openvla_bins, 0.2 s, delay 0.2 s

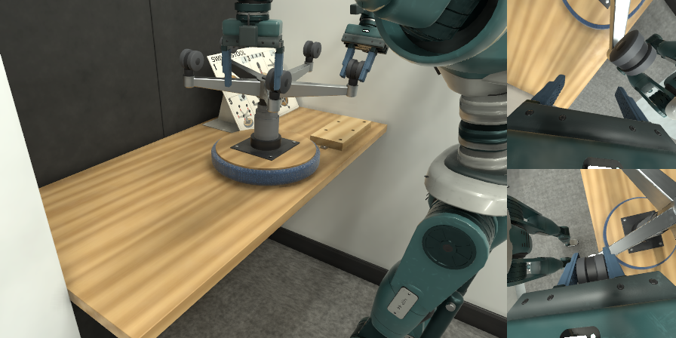R 256 -243 972, -35 94 5, -80 -32 50, 41. L -2 -181 786, -1 89 45, 97 11 -20, 93. Base. Camera 507, 1 -89 -45

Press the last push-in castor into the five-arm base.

127 123 126 127 131 125 58 128 128 128 128 128 128 216 128 128 128
